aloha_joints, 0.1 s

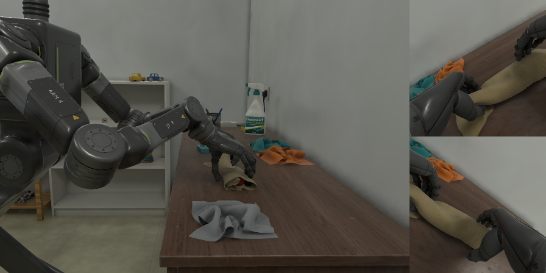R joints 49 26 -59 99 19 -69 58, 552 -57 829, 14 13 -98, 98 8 15, 75, tips 15 3 124, 21 91 125, 4 94 125, -13 92 122, -28 93 108. L joints 36 25 -40 100 18 -69 48, 550 102 819, 12 -20 -97, -99 -1 -12, 33, tips 16 -24 123, 21 -71 125, 4 -74 125, -12 -72 122, -28 -73 109. Torso joints 277. Base. Camera 429 -964 1108, 5 98 -18, 100 -4 1
[0.630, 0.429, -0.705, 1.752, 0.311, -1.212, 0.835, 0.34, 0.016, -0.024, 0.123, 0.021, -0.071, 0.125, 0.004, -0.074, 0.125, -0.012, -0.072, 0.122, -0.028, -0.073, 0.109, 0.861, 0.453, -1.036, 1.720, 0.328, -1.205, 1.008, 0.78, 0.015, 0.003, 0.124, 0.021, 0.091, 0.125, 0.004, 0.094, 0.125, -0.013, 0.092, 0.122, -0.028, 0.093, 0.108, 0.277, 0.000, 0.000, 0.000]

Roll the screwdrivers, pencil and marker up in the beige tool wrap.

[0.634, 0.428, -0.703, 1.749, 0.327, -1.226, 0.832, 0.32, 0.016, -0.023, 0.124, 0.021, -0.069, 0.125, 0.004, -0.069, 0.124, -0.012, -0.065, 0.122, -0.027, -0.067, 0.109, 0.858, 0.449, -1.039, 1.706, 0.359, -1.218, 1.000, 0.62, 0.015, 0.003, 0.124, 0.021, 0.090, 0.125, 0.004, 0.085, 0.126, -0.013, 0.089, 0.122, -0.028, 0.093, 0.108, 0.277, 0.000, 0.000, 0.000]
